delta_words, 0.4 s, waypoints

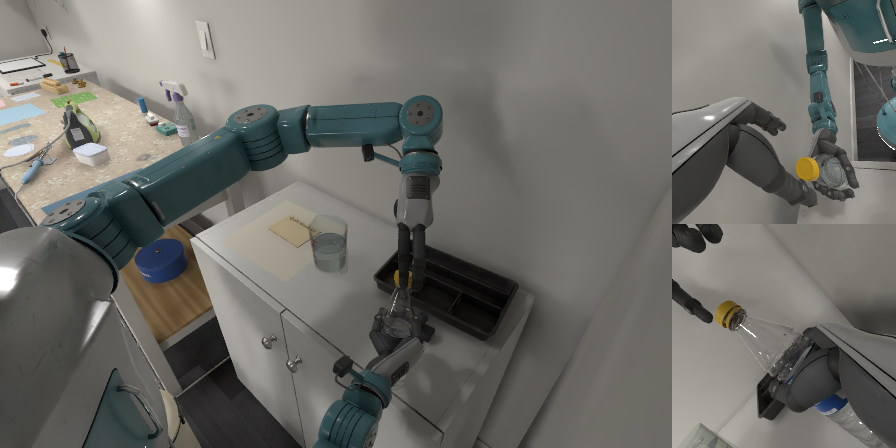R 83 549 454, -10 1 99, 99 0 10, 8, tips 15 34 121, 20 63 122, 4 51 122. L 97 410 441, -4 99 -17, 9 17 98, 91, tips 15 5 125, 21 -99 126, 4 -102 126. Camera 655, -2 60 80, 100 3 0

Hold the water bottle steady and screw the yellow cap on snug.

R down 1 tipaway 0 close 8t502515495i501492498m500499499 L right 1 down 6 away 5 tipnear 3 ccw 12 tipleft 3 close 34t500480500i500518499m500519500
